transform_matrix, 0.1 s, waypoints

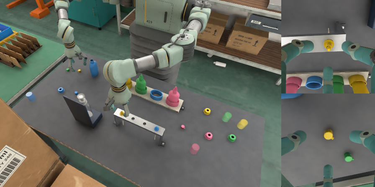R 407 -407 60, 0 0 -100, 66 -75 0, 77, tips 0 -47 147, 40 23 147, -41 23 147. L 633 57 170, 0 0 -100, 45 -89 0, 52, tips 0 33 147, 30 -17 147, -30 -17 147. Base. Camera 1011 325 861, -56 -26 -79, -43 90 1
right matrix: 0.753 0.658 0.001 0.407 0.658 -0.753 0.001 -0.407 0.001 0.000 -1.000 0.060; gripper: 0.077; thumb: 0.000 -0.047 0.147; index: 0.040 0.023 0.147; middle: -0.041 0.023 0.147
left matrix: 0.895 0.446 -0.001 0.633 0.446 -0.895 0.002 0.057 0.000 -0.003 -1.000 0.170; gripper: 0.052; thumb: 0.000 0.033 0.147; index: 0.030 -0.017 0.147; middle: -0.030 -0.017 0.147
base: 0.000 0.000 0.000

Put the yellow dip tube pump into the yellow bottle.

right matrix: 0.755 0.656 -0.005 0.407 0.656 -0.755 0.003 -0.407 -0.001 -0.006 -1.000 0.060; index: 0.041 0.023 0.147; middle: -0.040 0.023 0.147
left matrix: 0.896 0.444 0.003 0.632 0.444 -0.896 0.006 0.056 0.005 -0.004 -1.000 0.142; gripper: 0.022; thumb: 0.000 0.017 0.147; index: 0.016 -0.010 0.147; middle: -0.016 -0.010 0.147
